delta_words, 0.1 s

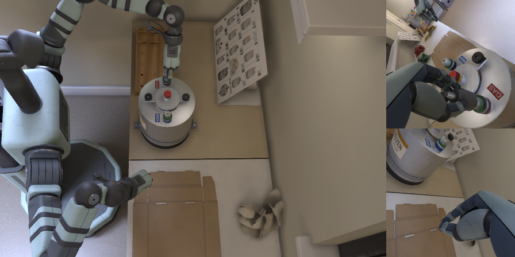R -60 1216 329, 0 100 0, 74 0 68, 0, tips 13 37 104, 14 46 105, 5 37 57, -8 35 50. L 16 1185 738, -1 100 1, -2 -1 100, 18, tips 12 -24 104, 21 -53 105, 5 -55 105, -9 -36 47. Base. Camera 2264, 8 91 40, 100 -9 0

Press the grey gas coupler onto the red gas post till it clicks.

R right 0 tipaway 0 open 1t500502499i500497499m500500500r500500500 L down 1 away 1 tipaway 0 close 15t502484495i499507498m499508497r500500500 B500500500
